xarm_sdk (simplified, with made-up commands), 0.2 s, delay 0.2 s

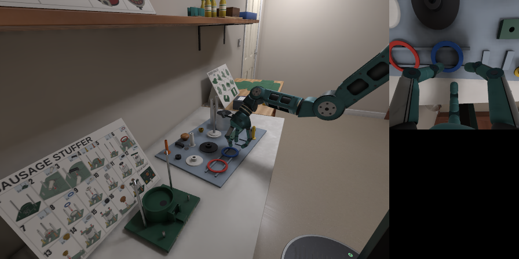R 570 -52 918, 7 8 -99, -65 -75 -10, 47, tips 0 -32 152, 28 16 152, -27 15 152. Base. Camera 386 712 1414, 42 -78 -47, -89 -45 -5
arm.set_servo_cartesian([570.4, -51.9, 918.4, -174.0, -0.3, -40.9])
arm.set_gripper_position(271)
arm.move_thumb(0.0, -32.0, 152.4)
arm.move_index(28.2, 16.3, 152.3)
arm.move_middle(-26.8, 15.5, 152.4)
base.move(0.0, 0.0, 0.0)

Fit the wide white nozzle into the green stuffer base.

arm.set_servo_cartesian([585.9, -53.6, 940.8, -166.5, -0.6, -42.1])
arm.set_gripper_position(275)
arm.move_thumb(0.0, -32.0, 152.3)
arm.move_index(28.4, 16.0, 152.4)
arm.move_middle(-27.5, 15.7, 152.6)
base.move(0.2, 0.0, 0.0)
